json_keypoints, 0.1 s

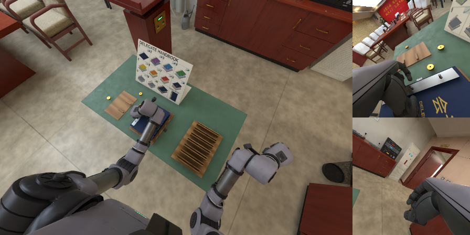R 477 -336 223, 31 -26 -91, 70 -59 41, 15, tips 15 31 125, 22 61 125, 5 62 125, -12 62 121, -31 63 110. L 414 379 57, 2 -3 -100, 9 -99 3, 21, tips 15 -22 108, 23 -71 110, 5 -44 74, -11 -40 66, -27 -38 59. Base. Camera 212 25 807, 35 17 -92, 43 -90 0
{"right": {"points": [439.6, -305.1, 333.1, 465.1, -325.6, 216.3, 489.7, -346.3, 230.6], "thumb": [15.2, 31.4, 124.8], "index": [21.7, 61.3, 125.5], "middle": [5.0, 61.8, 125.5], "ring": [-12.1, 62.1, 121.5], "little": [-31.4, 62.9, 109.5]}, "left": {"points": [411.6, 382.9, 176.6, 415.9, 358.7, 57.3, 412.0, 399.3, 55.9], "thumb": [15.3, -21.7, 108.1], "index": [23.1, -71.4, 109.5], "middle": [5.0, -43.5, 73.7], "ring": [-11.3, -40.0, 65.9], "little": [-27.1, -37.9, 58.9]}, "base": [0.0, 0.0, 0.000]}

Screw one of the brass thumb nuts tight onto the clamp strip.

{"right": {"points": [439.3, -305.1, 333.0, 464.8, -325.7, 216.2, 489.4, -346.4, 230.5], "thumb": [15.2, 31.5, 124.7], "index": [21.5, 61.5, 125.5], "middle": [5.0, 62.4, 125.4], "ring": [-12.2, 61.2, 121.1], "little": [-31.2, 62.9, 109.5]}, "left": {"points": [411.6, 382.8, 185.6, 415.9, 358.6, 66.3, 412.0, 399.4, 64.9], "thumb": [15.2, -21.7, 108.1], "index": [23.3, -71.3, 109.6], "middle": [5.0, -43.2, 73.4], "ring": [-11.3, -39.9, 65.9], "little": [-27.5, -38.4, 58.2]}}
